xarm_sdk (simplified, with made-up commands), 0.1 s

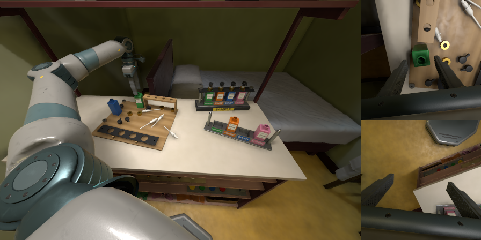R 439 -282 258, 0 0 -100, 0 100 0, 128. L 545 677 144, 0 0 -100, -82 -57 0, 64. Base. Head 34 44. Camera 123 47 554, 59 40 -70, 56 -83 0
right.set_servo_cartesian([438.6, -282.3, 258.2, -180.0, -0.1, 180.0])
right.set_gripper_position(850)
left.set_servo_cartesian([544.6, 677.4, 143.7, -180.0, 0.0, -55.5])
left.set_gripper_position(426)
base.move(0.0, 0.0, 0.0)
head.move(34.0, 44.1)

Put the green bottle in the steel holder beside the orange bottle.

right.set_servo_cartesian([438.4, -282.1, 258.3, -180.0, 0.0, 180.0])
left.set_servo_cartesian([544.0, 677.2, 131.2, -179.9, 0.1, -55.5])
base.move(-0.1, 0.0, 0.0)
